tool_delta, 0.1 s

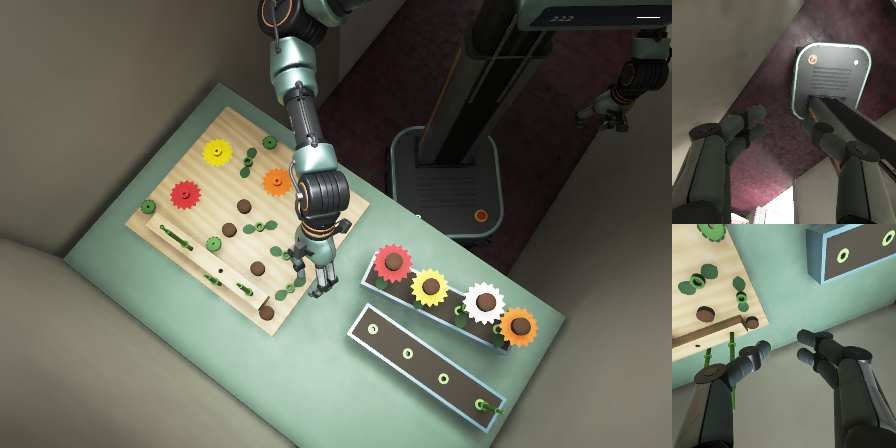R -47 964 139, -13 86 -49, 68 -28 -68, 29, tips 0 -24 145, 12 22 147, -12 22 147. L 689 1180 589, 3 100 0, -100 3 -3, 39, tips 0 29 145, 12 -28 147, -12 -28 147. Base. Camera 1168, 1 97 25, 100 -1 0

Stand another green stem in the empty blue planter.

R484448502508495516499t500500500i500500500m500500500 L500500500500500500501t500501501i500500500m500500500 B500500500
